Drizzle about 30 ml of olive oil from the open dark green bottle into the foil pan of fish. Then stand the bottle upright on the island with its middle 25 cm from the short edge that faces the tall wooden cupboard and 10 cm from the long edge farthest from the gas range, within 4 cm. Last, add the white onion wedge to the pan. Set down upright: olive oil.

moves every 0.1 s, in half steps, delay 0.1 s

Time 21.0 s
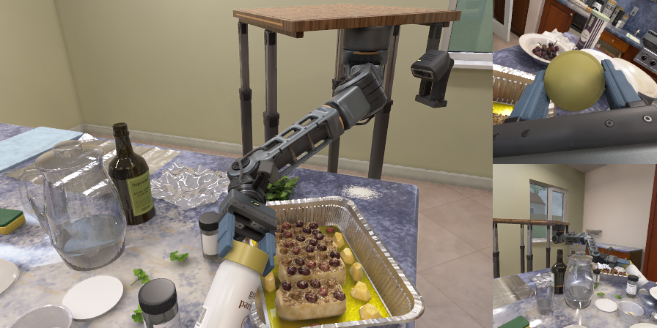C525 R495595356498509400416446496065e565561466

R492468494496510476500
R493468489496510474500
R494474485495510472500
R493484481495512472500
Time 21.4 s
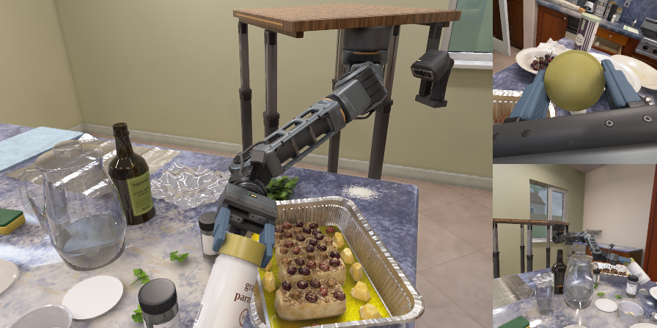C525 R494590353493507401407464504065e564559467

R496488476495512472500
R496494474495512472500
R495496472498512474500
R496500474498512476500
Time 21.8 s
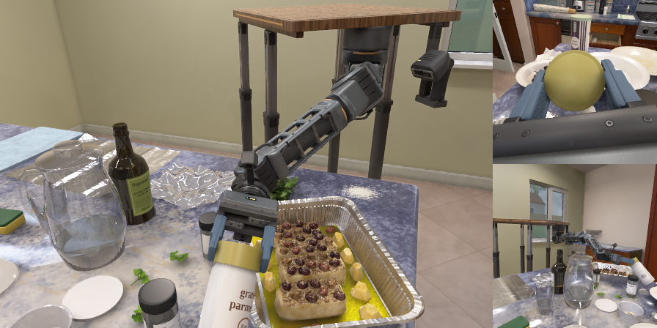C525 R492589347485507401402485514065e562561467

R497502480497510478500
R499512488497506486500
R499522494499502494500
R500526498
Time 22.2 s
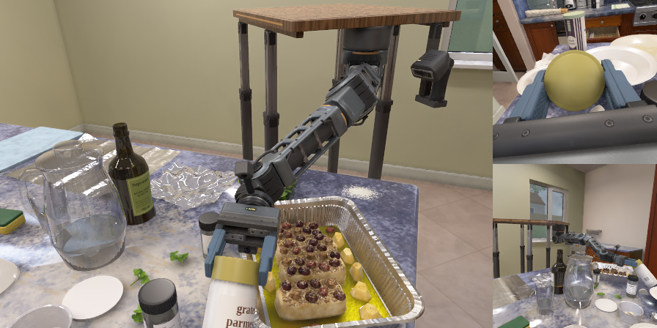C525 R491593343481507402402496519065e559566468

R498522500
R497514511503502497500
R493500522505502495500e510472500
R491490529507500494500
